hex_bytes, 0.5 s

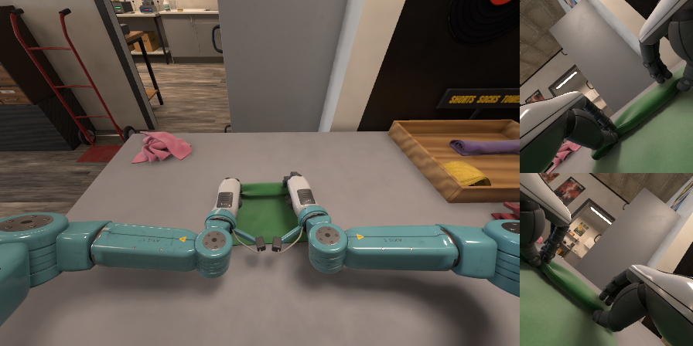R 79 429 384, -13 74 66, -4 -67 74, 20, tips 15 29 124, 21 65 126, 4 65 125. L -63 434 382, 6 74 67, 4 67 -74, 0, tips 16 -37 125, 22 -53 126, 7 -52 126. Base. Head 0 43. Camera 1283, 0 68 73, 100 0 0

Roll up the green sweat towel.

8357B86D7909821834C90800800800800800800800800800800800800800800800FFF800800800800800800800800800800800800800800
